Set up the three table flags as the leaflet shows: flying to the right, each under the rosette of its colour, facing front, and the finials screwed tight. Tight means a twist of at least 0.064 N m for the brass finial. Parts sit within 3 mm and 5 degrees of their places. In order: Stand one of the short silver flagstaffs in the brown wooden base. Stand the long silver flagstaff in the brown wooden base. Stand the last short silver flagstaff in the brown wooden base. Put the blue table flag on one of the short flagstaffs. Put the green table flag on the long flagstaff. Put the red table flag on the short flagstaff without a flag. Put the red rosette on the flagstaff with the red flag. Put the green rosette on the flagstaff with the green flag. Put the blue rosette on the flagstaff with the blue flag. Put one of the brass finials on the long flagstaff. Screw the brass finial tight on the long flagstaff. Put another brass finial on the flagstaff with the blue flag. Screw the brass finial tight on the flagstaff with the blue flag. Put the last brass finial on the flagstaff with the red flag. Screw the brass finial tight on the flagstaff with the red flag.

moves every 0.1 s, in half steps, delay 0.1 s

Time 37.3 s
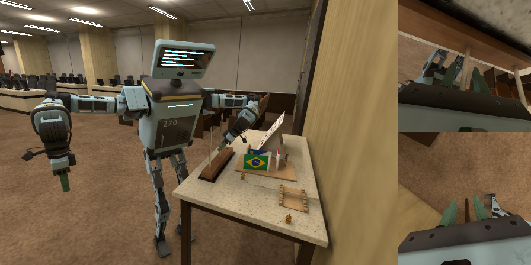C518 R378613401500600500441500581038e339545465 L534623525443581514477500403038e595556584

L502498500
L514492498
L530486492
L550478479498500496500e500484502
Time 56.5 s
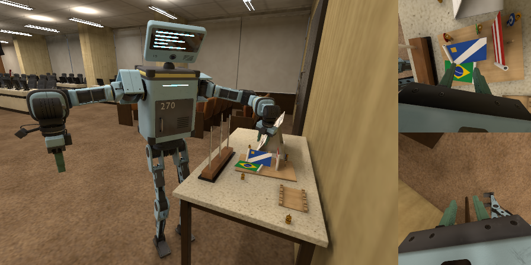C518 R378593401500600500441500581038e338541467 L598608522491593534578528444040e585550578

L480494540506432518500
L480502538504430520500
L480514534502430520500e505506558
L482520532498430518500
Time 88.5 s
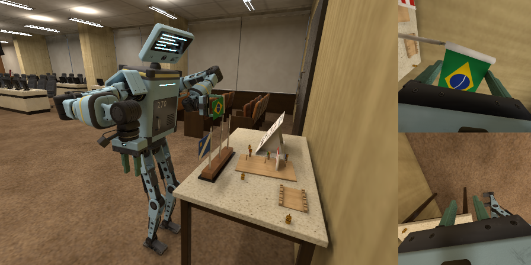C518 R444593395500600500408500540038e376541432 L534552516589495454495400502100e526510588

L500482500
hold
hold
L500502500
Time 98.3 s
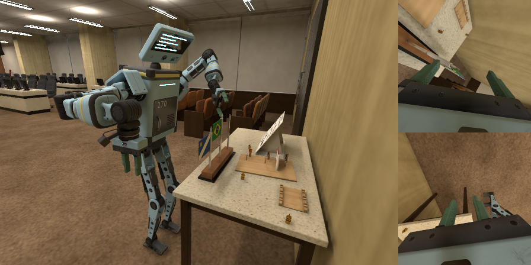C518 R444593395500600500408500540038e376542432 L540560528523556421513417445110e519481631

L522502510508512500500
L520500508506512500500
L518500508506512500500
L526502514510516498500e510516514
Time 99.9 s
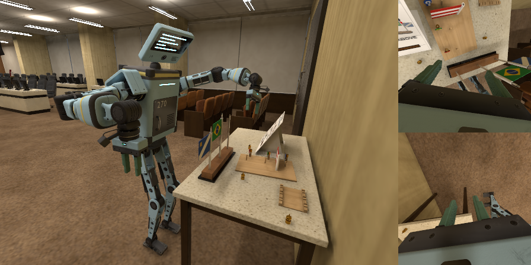C518 R444593395500600500408500540038e376542432 L589570555490593464424470442102e536512623

L508600502506548468500
L504592502502544470496e506526508
L502570500500534476500e504518508
L502542500498520484496
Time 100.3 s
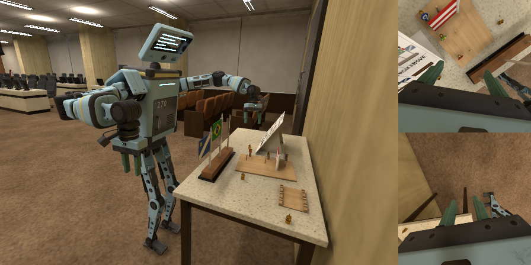C518 R444593395500600500408500540038e376542432 L592593556502596471403495476094e537520623

L500520498
L500506500500502498496
hold
L500500500500500500496
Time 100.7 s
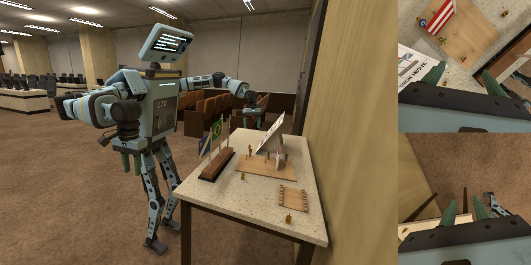C518 R444593395500600500408500540038e376542432 L592596556505596471402500483086e538521624

hold
L498500500500500502496 B501502498
B502505493
L502500500500500500496 B505510486
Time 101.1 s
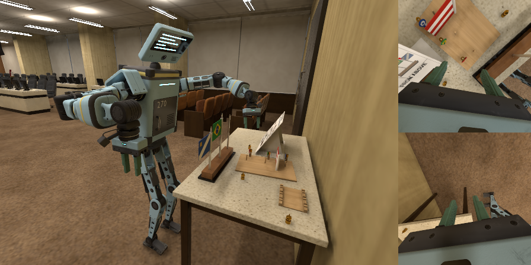C518 R443593395500600500408500540038e376542433 L592596555505596471401500483078e539521624

B507516480
L504502502500500500496 B509520474
L502502502 B511524469
L500500500500500500496 B513528464
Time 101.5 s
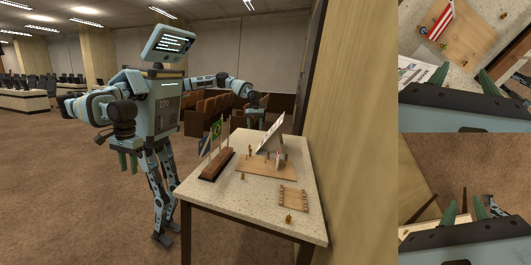C518 R439593399500600500411500545038e374542439 L596596550503596471401500488070e546521622

B515531460
L502502502500500500496 B516533457
B516534455
L500500500500500500496 B517535453
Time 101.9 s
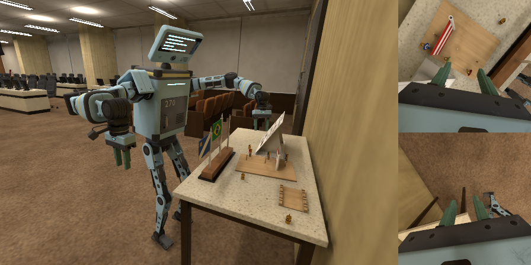C518 R429593409500600500418500557038e370542460 L605596538499596471400500502062e568521614

B518536452
L500500498500500500496 B518536452
B517535454
L500502500500500500496 B516534456
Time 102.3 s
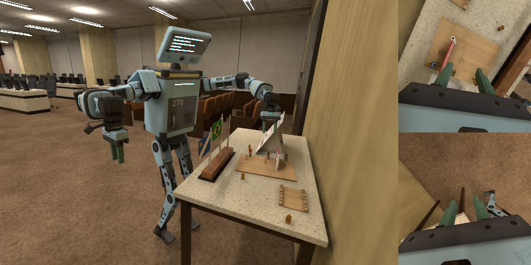C518 R421593419500600500425500567038e368542475 L612596525496596471401500515054e582521607

B515532459
L500498500500500500496 B513528462
B512525466
L498500498500500500496 B510522471
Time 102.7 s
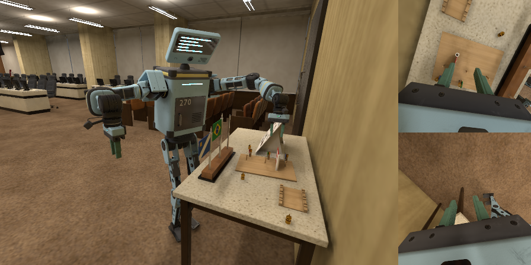C518 R414593432500600500435500576038e370542497 L618596510491596472404500528046e601521594

B508518477
B506513483
B503508490
hold
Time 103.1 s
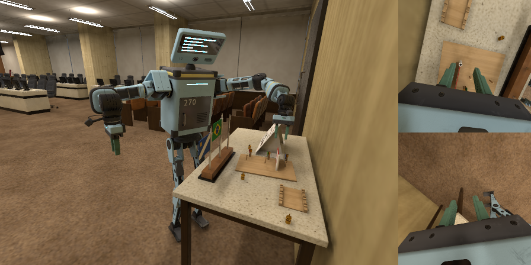C518 R411593438500600500440500580038e371542503 L620597503490596473406500534042e606521589

hold
L498498500500500500503
hold
L502502500500500500495
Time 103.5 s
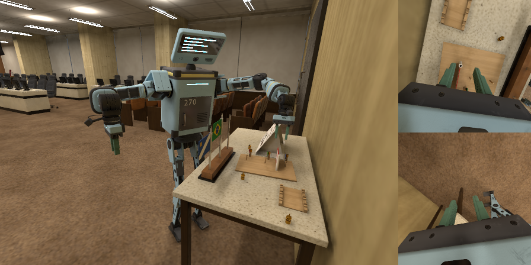C518 R410593438500600500441500580038e371542504 L619596503490596473406500535045e607521589

hold
L500500500
hold
hold
hold
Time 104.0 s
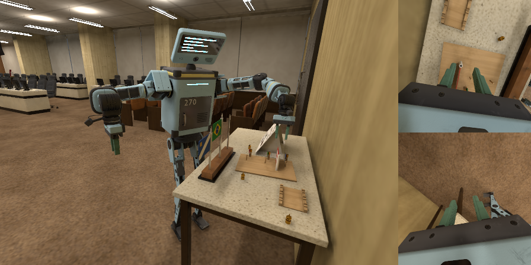C518 R411593438500600500441500580038e371542504 L620596503490596473406500535040e607521589

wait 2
L500514502
L502536502
L504568506
L504584506498498500500
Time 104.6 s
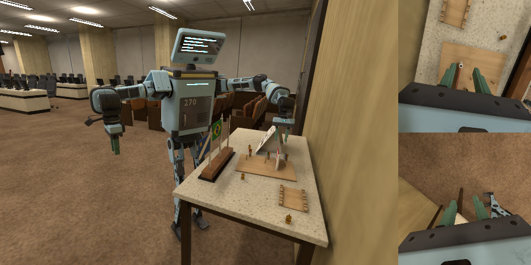C518 R411593438500600500441500580038e371542504 L620604503490596473406500535040e607526588

L504574506
L504548504
L500522502
hold
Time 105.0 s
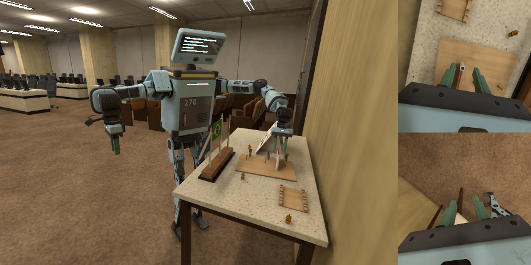C518 R411593438500600500441500580038e371542504 L621616504490595472406500534040e607532588

hold
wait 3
L500502500
hold
hold
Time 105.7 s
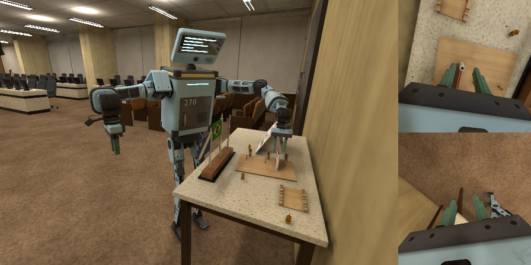C518 R411593438500600500441500580038e371542504 L620616505490595472406500534040e607533588

hold
L504522498500498500500
L506544496502496498496
L504552496
